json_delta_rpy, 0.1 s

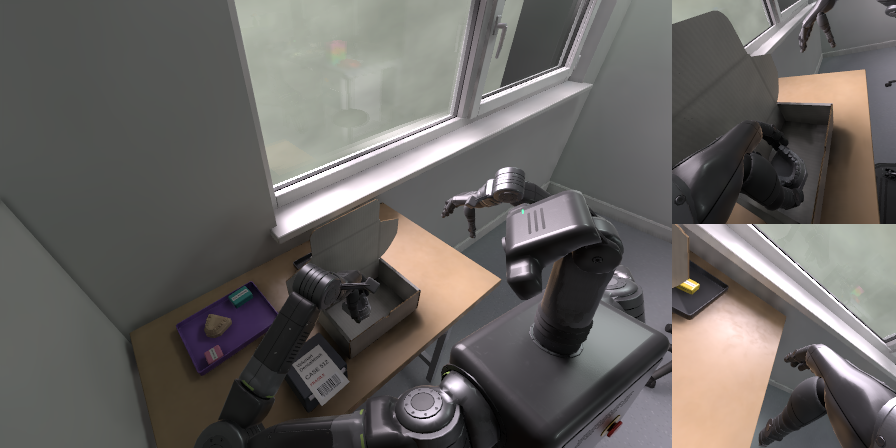R 470 -267 132, 0 0 -100, 100 0 0, 96, tips 15 -12 123, 21 106 124, 4 106 125, -13 107 122, -28 104 102. L 372 152 121, -18 -21 -96, -76 65 0, 66, tips 15 -6 125, 24 -86 126, 6 -87 125, -10 -43 56, -22 -42 51. Base. Camera -28 399 774, 69 -33 -64, -47 -88 -5

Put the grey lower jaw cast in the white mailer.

{"right": {"position": {"x": 0.3, "y": 0.0, "z": -0.2}}, "left": {"position": {"x": 0.2, "y": -0.4, "z": -7.3}, "grip": 0.53}}
